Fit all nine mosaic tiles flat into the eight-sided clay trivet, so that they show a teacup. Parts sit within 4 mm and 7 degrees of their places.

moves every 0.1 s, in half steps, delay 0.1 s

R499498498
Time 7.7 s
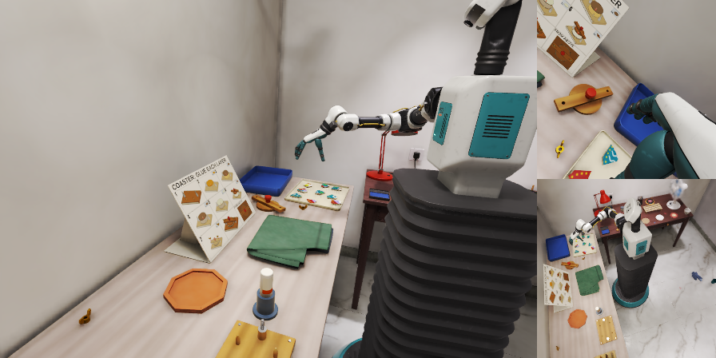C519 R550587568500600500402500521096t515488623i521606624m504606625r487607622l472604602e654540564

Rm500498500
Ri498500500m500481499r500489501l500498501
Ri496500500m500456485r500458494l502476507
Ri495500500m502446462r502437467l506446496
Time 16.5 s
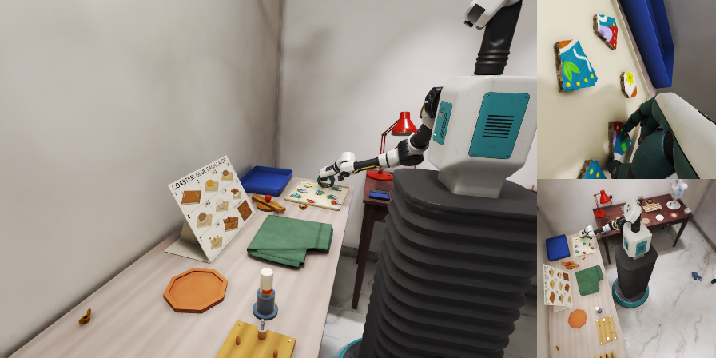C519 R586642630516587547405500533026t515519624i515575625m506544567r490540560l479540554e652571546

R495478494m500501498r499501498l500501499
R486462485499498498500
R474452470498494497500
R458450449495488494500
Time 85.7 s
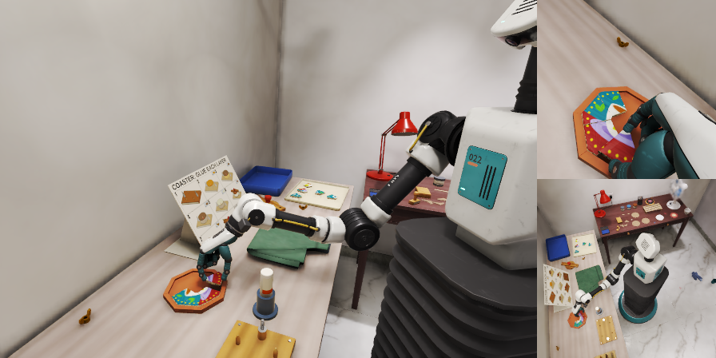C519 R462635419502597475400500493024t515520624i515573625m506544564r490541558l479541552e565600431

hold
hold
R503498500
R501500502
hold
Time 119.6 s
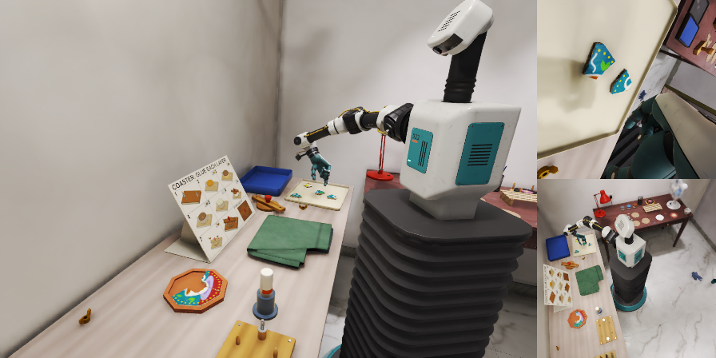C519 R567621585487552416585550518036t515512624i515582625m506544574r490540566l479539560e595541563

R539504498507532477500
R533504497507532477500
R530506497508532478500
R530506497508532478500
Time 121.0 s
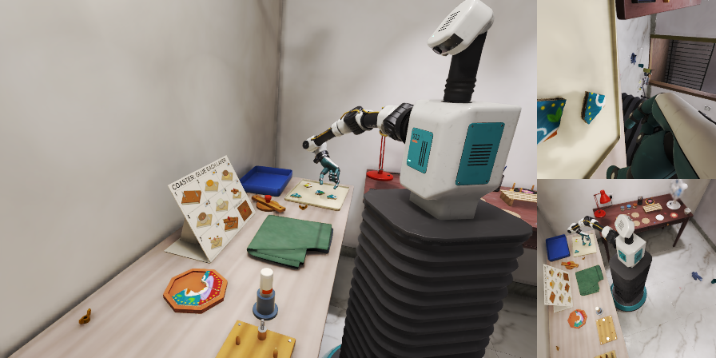C519 R579626587470566431596522481036t515512624i515582625m506544574r490540566l479539560e597541563

hold
R511498494504514492500
R519504495508526484500
R525508496510532480500
R523508497510534480500
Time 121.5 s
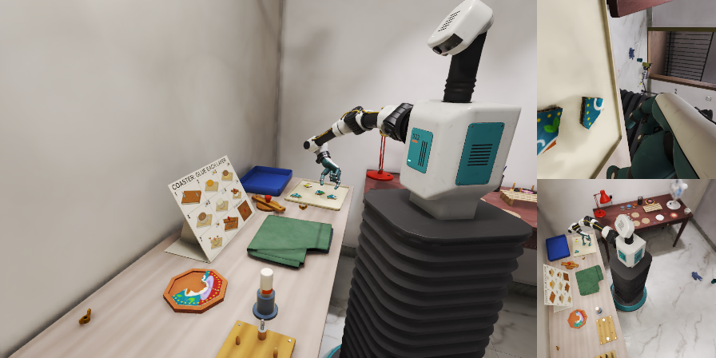C519 R580627588468569435594518472036t515512624i515582625m506544574r490540566l479539560e598541563

R522506498510534480500
R522508498510534480500
R520510500510534480500
R520512500511532481500
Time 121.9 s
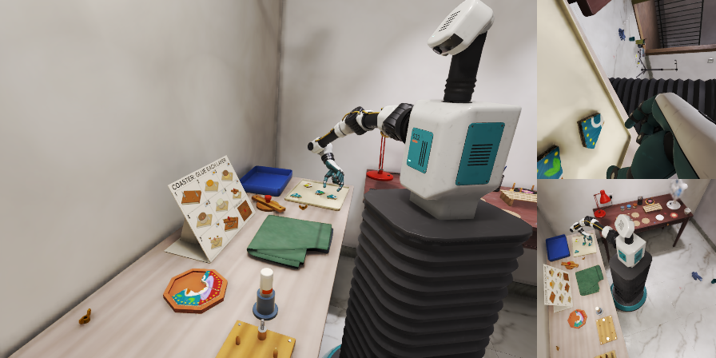C519 R584631589465578448587507451036t515512624i515582625m506544574r490540566l479539560e599542563

R516514498510528484500
R515516496507524487500
R509514495505518491500
R506510495503510495500
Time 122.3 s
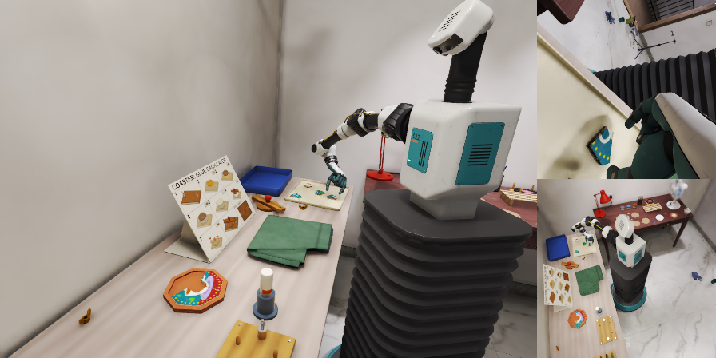C519 R588635591465585461575501434036t515512624i515582625m506544574r490540566l479539560e602544563

R502502496
R502498493
R499494493
hold
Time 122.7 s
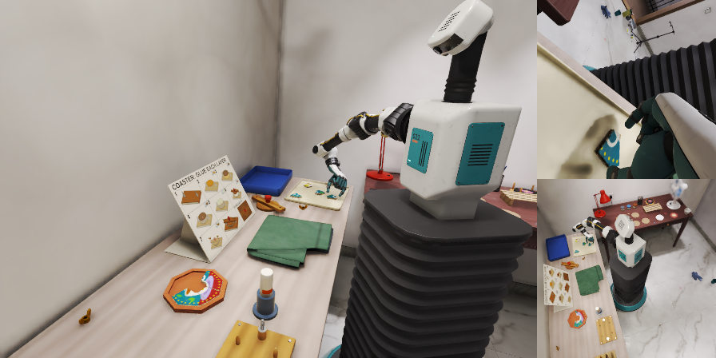C519 R589638592465586464572500431036t515512624i515582625m506544574r490540566l479539560e604547563

hold
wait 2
R498502491
R495510491
R495512491
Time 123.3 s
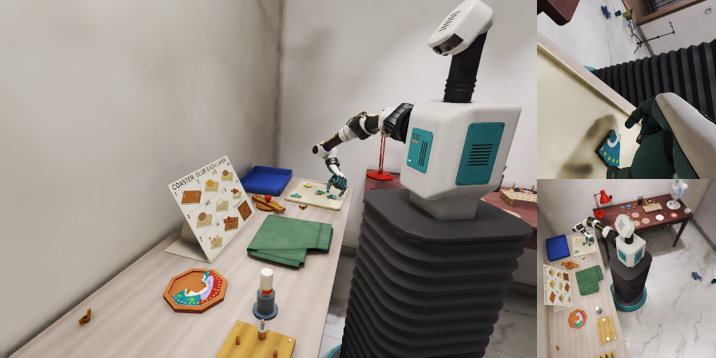C519 R589638591466587464572500431036t515512624i515582625m506544574r490540566l479539560e604547563

R499508493
R499506493
R499502493
hold
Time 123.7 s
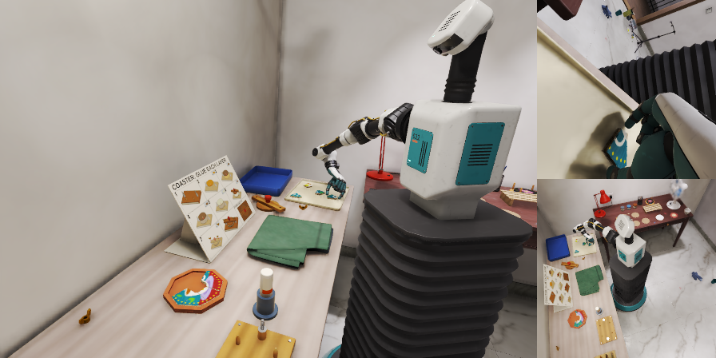C519 R588641591465586463572500431036t515512624i515582625m506544574r490540566l479539560e605552562

hold
Rt501506500i500495500
hold
Ri500495500
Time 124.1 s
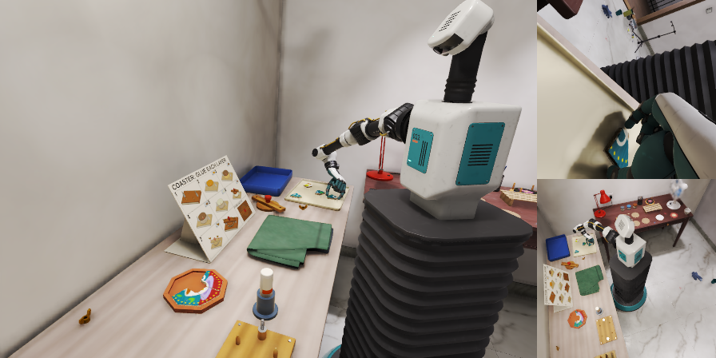C519 R588642591465586464572500431033t514514624i515579625m506544574r490540566l479539560e605553562

Rt501504500i500495500
Rt501504500
R501492492t501504500i500496500
Rt501502500i500499500
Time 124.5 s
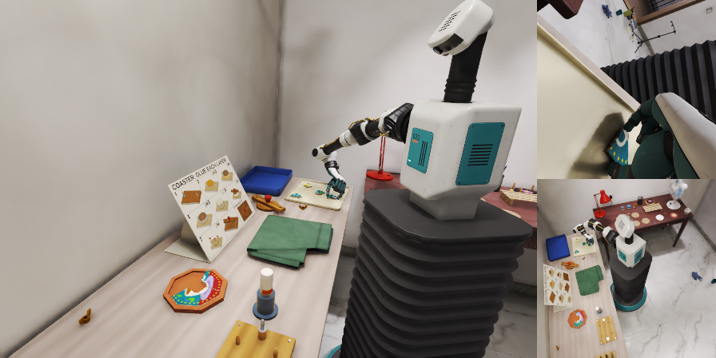C519 R588642591465586464572500431028t514517624i515575625m506544574r490540566l479539560e605553562

Rt501506499i501495499m500500498r500500499l500500498
R501494494i501493499m500500497r500500497l500500497
Rt500507499i501492499m500500497
Rm500500497r500500497l501500497
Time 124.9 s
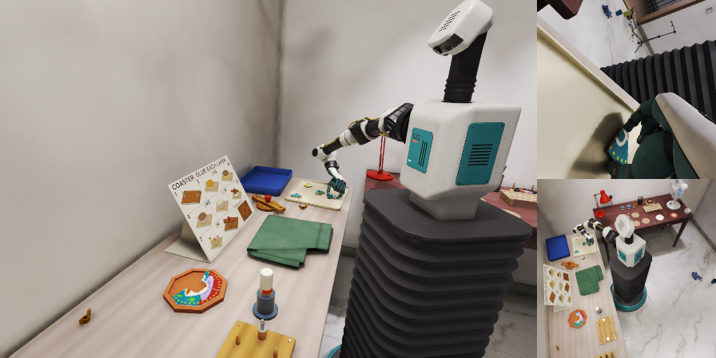C519 R588642591465586464572500431026t515518624i515574625m506544571r490540564l479539557e605552562

Rm500500497r500500497
Ri500494499m500500497l501501498
Rm500500497r500500497l500501498
hold
Rm500500497r499501498l500501498
R499488493
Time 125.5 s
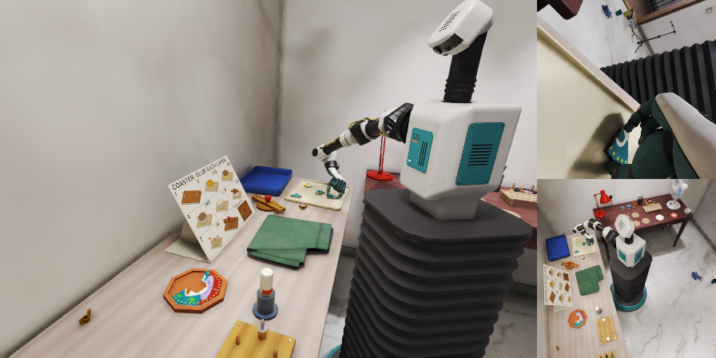C519 R588642591465586464572500431026t515518624i515574625m506544566r491540559l479540553e605552562

R498480491500498503500
R494474492497496510500r500501499
R488472491496496518500
R484474492497494528500
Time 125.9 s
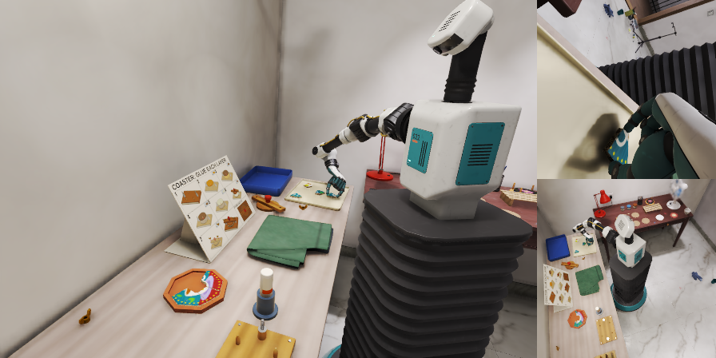C519 R587639591462584462573502432026t515518624i515574625m506544564r490541558l479541552e604549562

R479476496497490532500
R479480499498488537500
R478480502500486538500
R481482502502484539500
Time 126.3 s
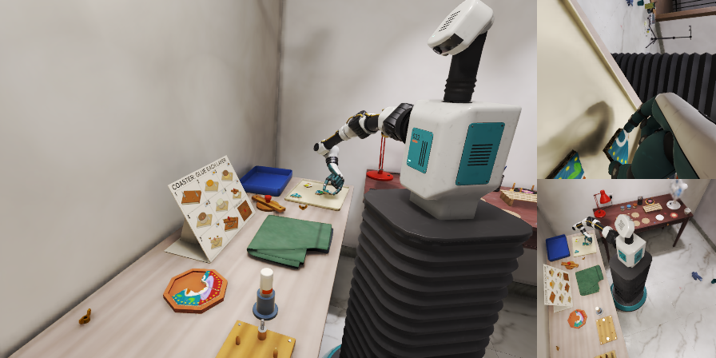C519 R582635591448574458575516436026t515518624i515574625m506544564r490542558l479541552e603545563

R481484502504484538500
R483484501504484535500
R483486501504482535500
R483486501507480535500
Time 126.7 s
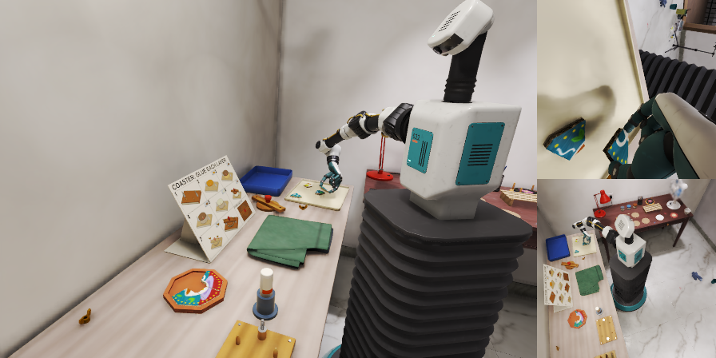C519 R577632593434558452574540447026t515518624i515574625m506544564r490542558l479541552e603546563

R483486498509480534500
R485484497507480532500
R485484497509478531500
R483486495509476531500
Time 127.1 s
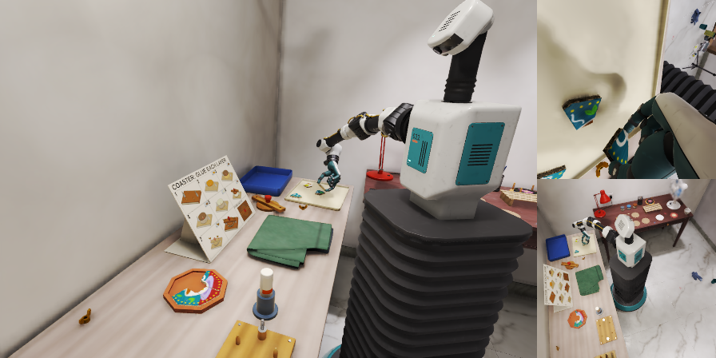C519 R574630594429544444569561460026t515518624i515574625m506544564r490542558l479541552e604547563

R484486492509474528500
R484486490511472527500
R484484490510470525500
R485484487510470523500
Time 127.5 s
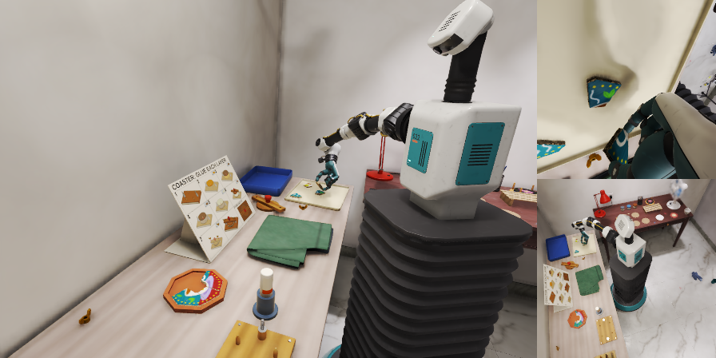C519 R571628594433534434561576478026t515518624i515574625m506544564r490542558l479541552e603547563

R482486484510468523500
R484486482510466520500
R484486482509466521500t499507499i501493499r500501500
R484486480509466518500
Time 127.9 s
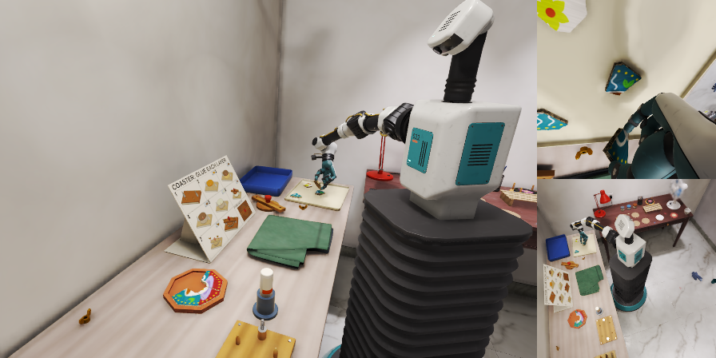C519 R568626592446529421551586497026t515518624i515574625m506544564r490542558l479541552e601546563

R484488477508464517500
R486488475507464515500
R486488475507464515500
R487488474505464513500
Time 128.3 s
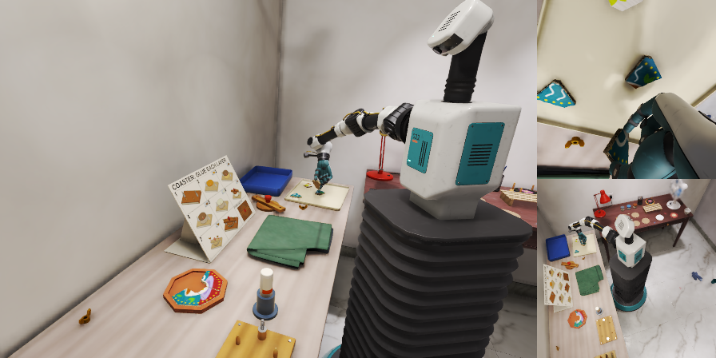C519 R565625588464528411539591513026t513518624i515574625m506544564r490542558l479541552e599543563

R489490473505462513500
R489490473504462512500
R491490472503462510500
R491490469501462512500
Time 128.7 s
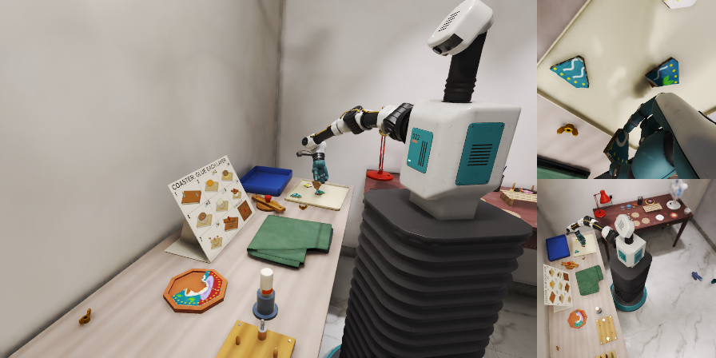C519 R563624584486528405525594524026t513518624i515574625m506544564r490542558l479541552e597541563

R493490468501462512500
R493490468500462513500
R493492468499462511500
R494492467497460510500
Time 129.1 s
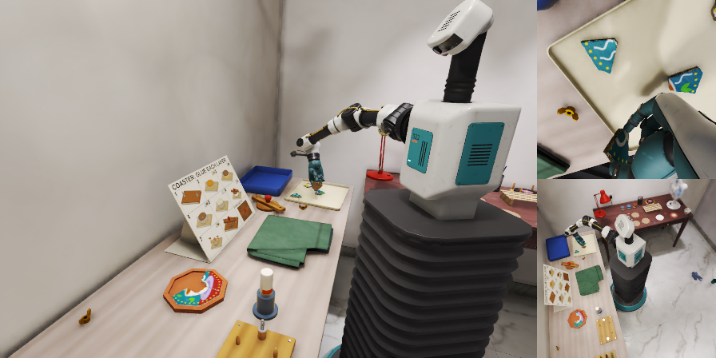C519 R562623578511528405510595529026t513518624i515574625m506544564r490542558l479541552e594538563

R496492465497462510500
R496490465496462511500
R496490465496462511500
R494492464496462511500t502507499
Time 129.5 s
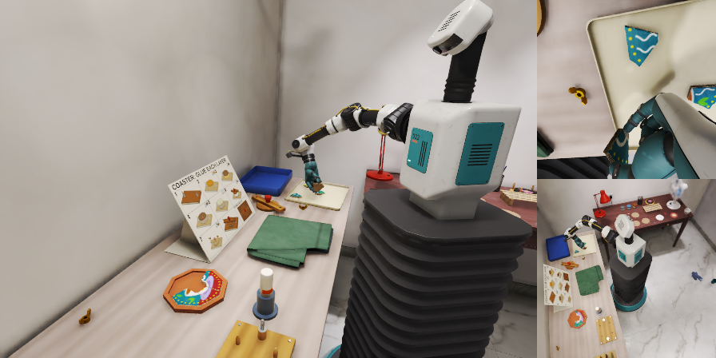C519 R561623573535528410494596527026t513518624i515574625m506544564r490542558l479541552e594538563

R493492465494464512500
R492492463493464513500
R490492462493464513500
R489490460491464515500
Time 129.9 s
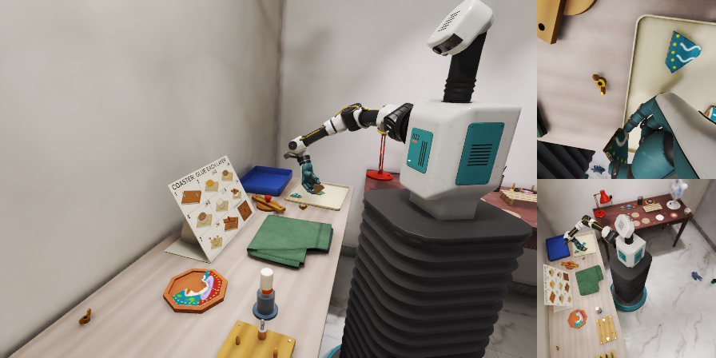C519 R560623567553528420481596521026t515518624i515574625m506544564r490542558l479541552e593538563

R485490458492464516500
R480490458491466517500
R474490457489466519500
R469490453489468521500
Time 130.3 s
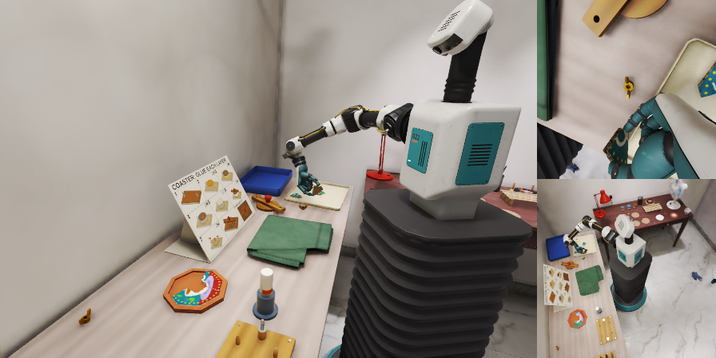C519 R556622559570531436465593506026t515518624i515574625m506544564r490542558l479541552e594539563

R462488451490468523500t499507499
R455486449490470523500
R447486445490472526500
R440484443491474527500
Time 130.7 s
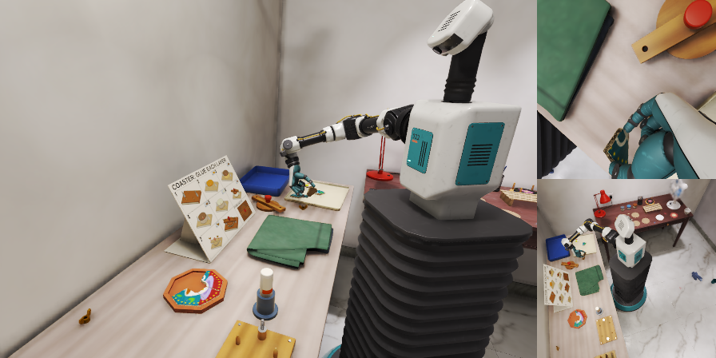C519 R547620550578539450450586490026t514518624i515574625m506544564r490542558l479541552e595549562

R434480442492474529500
R429478439493476531500
R424474435492476532500
R420470433492478532500
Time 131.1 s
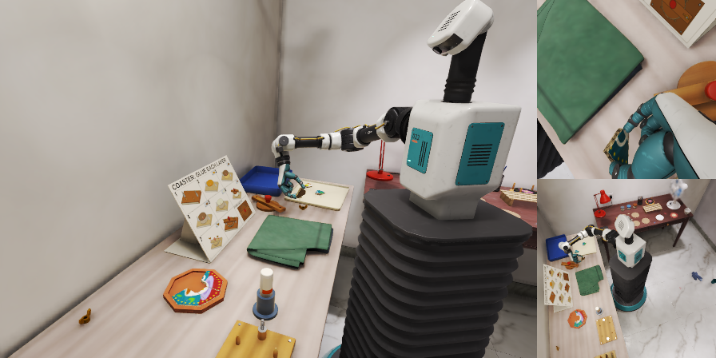C519 R533617539576553463437573475026t514518624i515574625m506544564r490542558l479541552e592562557

R417464433493478533500
R419460432495480532500
R423460434493482531500
R451472454496488521500
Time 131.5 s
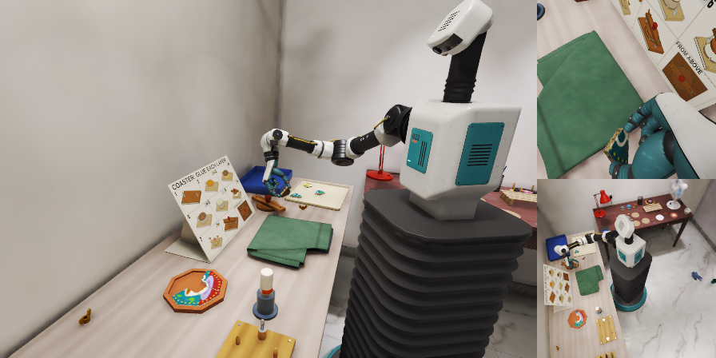C519 R515611526567568471426555461026t514518624i515574625m506544564r490542558l479541552e581574547

R484488482
hold
hold
hold
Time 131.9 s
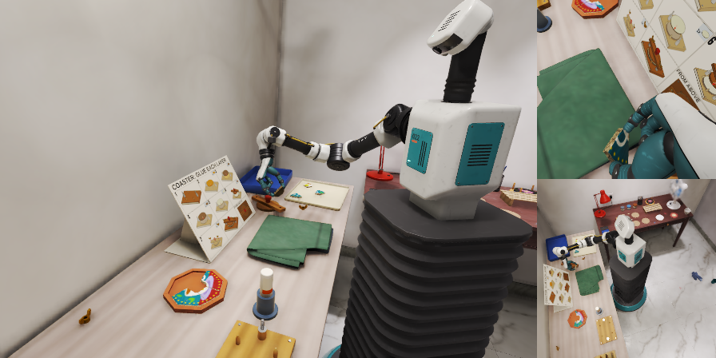C519 R511609522564572473425550458026t514518624i515574625m506544564r490542558l479541552e576577543

R469480471497492512500t502507499
R438460440495484526500
R421450422493480533500
R424450422495480532500
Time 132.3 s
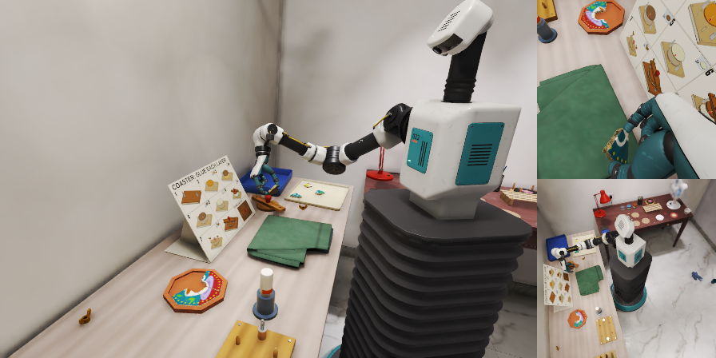C519 R502604515556579475422540451026t515518624i515574625m506544564r490542558l479541552e571580537

R427450423493480533500
R431454422493480533500
R436458421496480534500t499507499
R439462418496478534500
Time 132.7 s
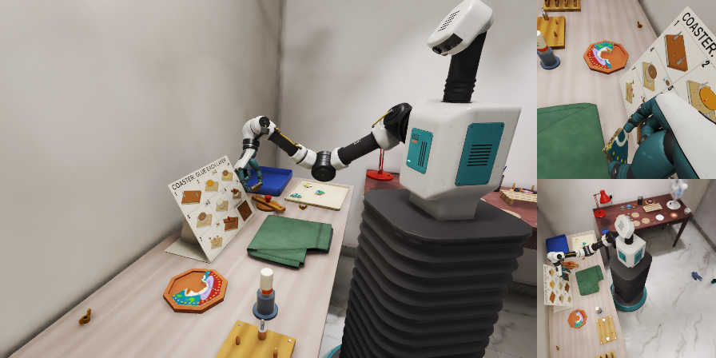C519 R486596500540589478424519438026t515518624i515574625m506544564r490542558l479541552e557582523

R442470419496476534500
R443478420496476534500
R447488422497476532500
R450496423500476533500
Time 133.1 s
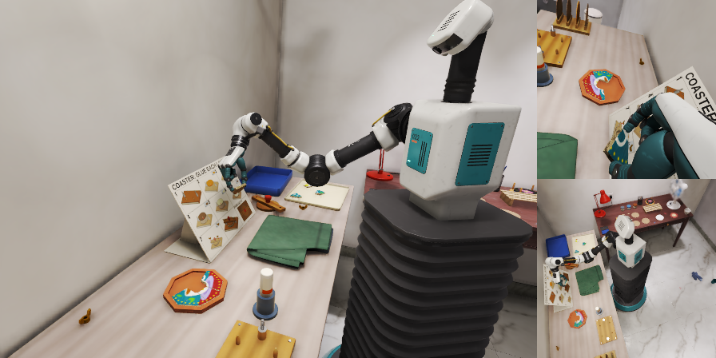C519 R472591484522596481433501426026t514518624i515574625m506544564r490542558l479541552e547581507

R453506420502476532500
R457514422503476533500
R460522422505476532500
R464528424507476532500
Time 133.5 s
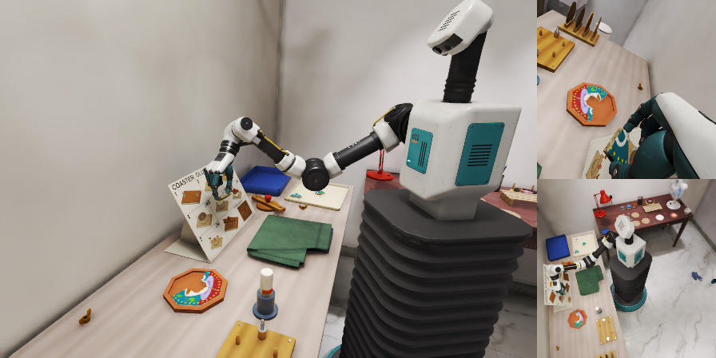C519 R461593468502599485448488415026t514518624i515574625m506544564r490542558l479541552e542581492

R468536426507476532500
R471544427509474531500
R476552427511474530500
R480556429512476531500
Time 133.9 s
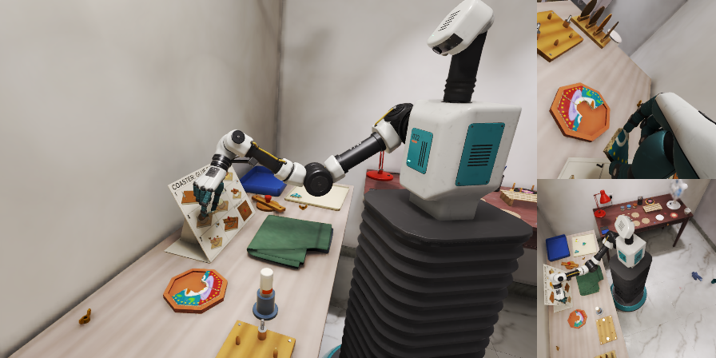C519 R453602453484598489468484407026t514518624i515574625m506544564r490542558l479541552e541581480

R487562431513476530500
R491568433513474530500
R496574437515474529500
R502578440517476528500
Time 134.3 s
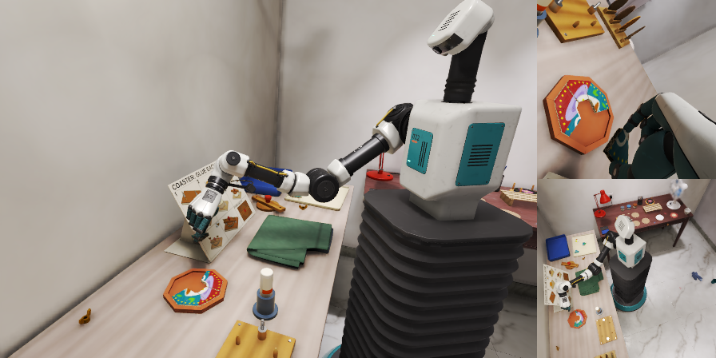C519 R449616439465593494488489401026t514518624i515574625m506544564r490542558l479541552e543582469

R506574449516478523500
R508566458512480519500
R509552473508486514500
R506534485
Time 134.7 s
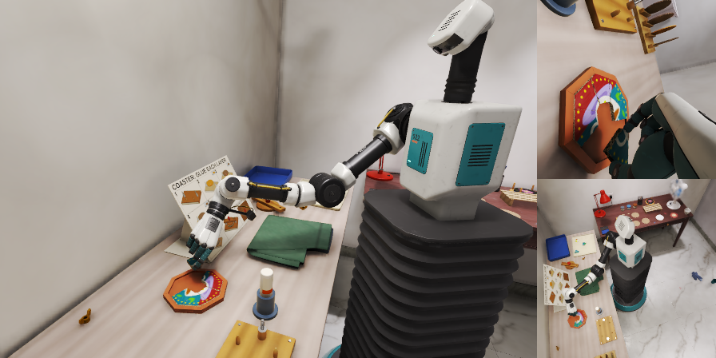C519 R449631430452588496504498400026t514518624i515574625m506544564r490542558l479541552e546583462

R505518493502498503500
hold
hold
hold
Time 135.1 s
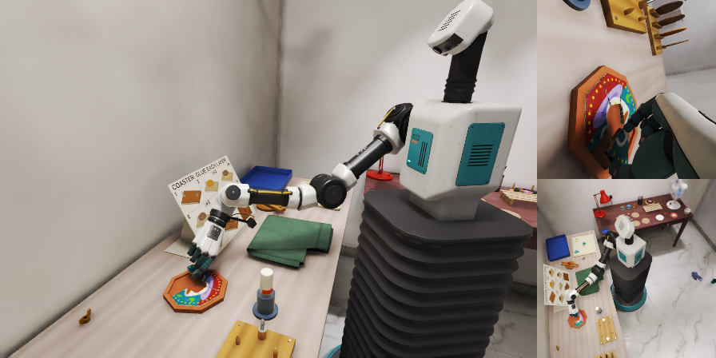C519 R449635429450587497506500400026t514518624i515574625m506544564r490542558l479541552e547583461

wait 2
R503504500
R503512500
R503516500t502507499
R502512499
R503506500
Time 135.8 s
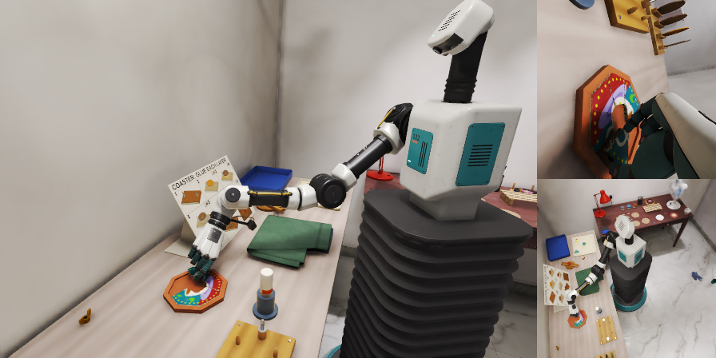C519 R449638429450587497506500400026t514518624i515574625m506544564r490542558l479541552e547583461

R503502500
Rt500507499
R502498499
hold
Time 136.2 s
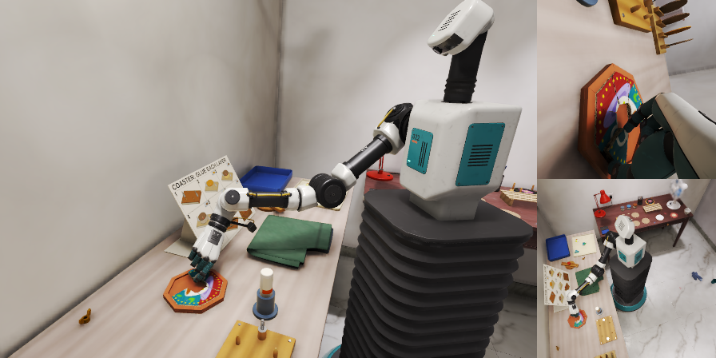C519 R449639429450587497506500400026t515518624i515574625m506544564r490542558l479541552e547583461

hold
hold
Rt499503500i500497500
Rt500499500i500499500
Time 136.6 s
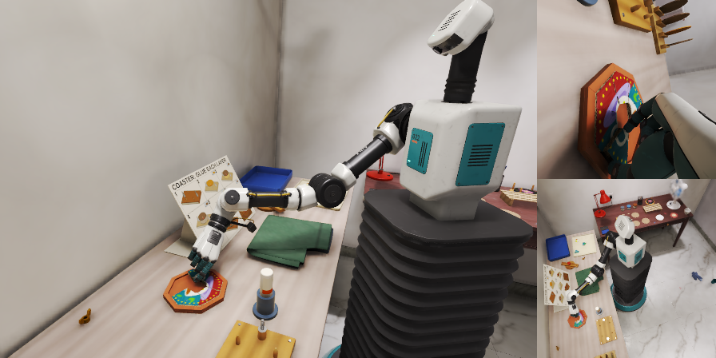C519 R449639429450587497506500400026t515518624i515574625m506544564r490542558l479541552e546583461

Rt500498500i500502500
Rt500497500i500503500
Rt500498500
Rt500499500i500502500m500500502r500499502l500499501
